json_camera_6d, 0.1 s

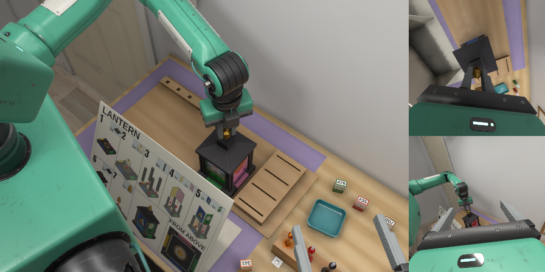R 193 135 572, -11 -79 60, 99 -13 1, 110. L 53 -12 969, 5 54 84, 95 -28 12, 21. Camera 1035, -5 -54 -84
{"right": {"position": [0.193, 0.135, 0.572], "rotation": [-0.066, -0.596, -0.800, 0.992, -0.128, 0.014], "gripper": 0.110}, "left": {"position": [0.053, -0.012, 0.969], "rotation": [-0.302, -0.795, 0.526, 0.952, -0.281, 0.123], "gripper": 0.021}}

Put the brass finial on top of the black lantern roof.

{"right": {"position": [0.193, 0.135, 0.572], "rotation": [-0.067, -0.596, -0.800, 0.992, -0.129, 0.013], "gripper": 0.110}, "left": {"position": [0.052, -0.011, 0.973], "rotation": [-0.303, -0.797, 0.523, 0.952, -0.279, 0.125], "gripper": 0.000}}
